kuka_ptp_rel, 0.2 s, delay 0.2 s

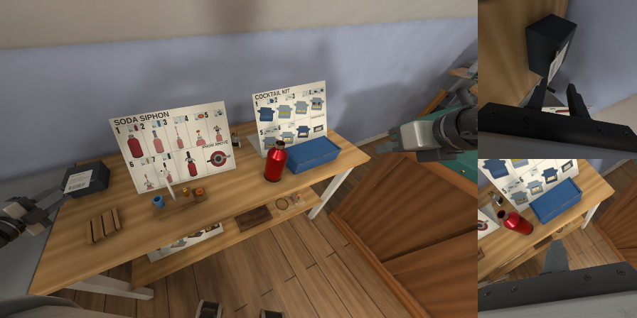R joints 27 54 -4 127 -122 98 25, 444 -307 309, 57 9 -82, 15 -99 -1, 0. L joints 151 138 -143 66 -42 44 1, 339 637 104, 96 0 -27, 27 16 95, 36. Torso joints 454. Base. Camera 118 9 569, 69 8 -72, 11 -99 0

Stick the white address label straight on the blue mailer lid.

R: PTP_REL {A1 0.15, A2 -0.07, A3 -0.19, A4 -0.18, A5 -0.08, A6 -0.02, A7 -0.06}
L: PTP_REL {A1 0.56, A2 -0.01, A3 -0.31, A4 -0.71, A5 -0.04, A6 0.24, A7 -0.34}
